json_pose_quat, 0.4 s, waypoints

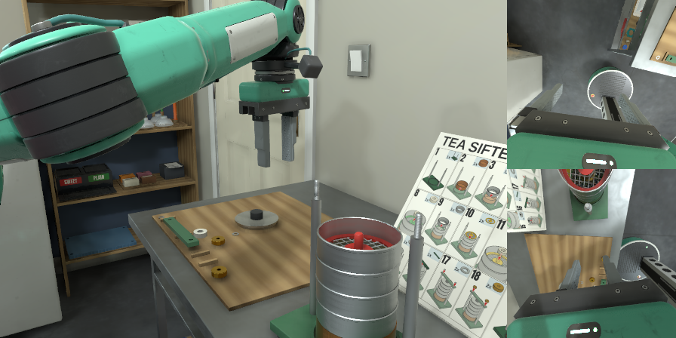R 537 -441 257, 1 -1 -100, -98 -17 -1, 44. L 389 308 275, 0 0 -100, 0 -100 0, 110. Base. Camera 164 -1005 419, 49 83 -26, 86 -51 -2
{"right": {"position": [0.537, -0.441, 0.257], "rotation": [0.002, 0.766, -0.643, 0.006], "gripper": 0.044}, "left": {"position": [0.389, 0.308, 0.275], "rotation": [0.001, -1.000, -0.001, 0.001], "gripper": 0.110}, "base": [0.000, 0.000, 0.000]}

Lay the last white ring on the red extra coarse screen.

{"right": {"position": [0.530, -0.308, 0.186], "rotation": [-0.001, 0.889, -0.458, 0.005]}, "left": {"position": [0.390, 0.308, 0.275], "rotation": [0.000, -1.000, -0.001, 0.001]}}
